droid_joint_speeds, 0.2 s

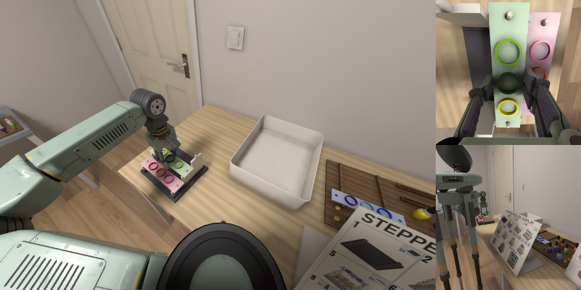R joints -91 100 80 119 77 93 96, 585 211 891, 1 0 -100, -82 57 0, 49. Torso joints 618. Base. Camera 236 4 1348, 69 3 -73, 5 -100 0

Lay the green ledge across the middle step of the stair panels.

[0.00, 0.00, 0.00, 0.00, 0.00, 0.00, 0.00, 0.50, 0.000, 0.000, 0.000, 0.00]
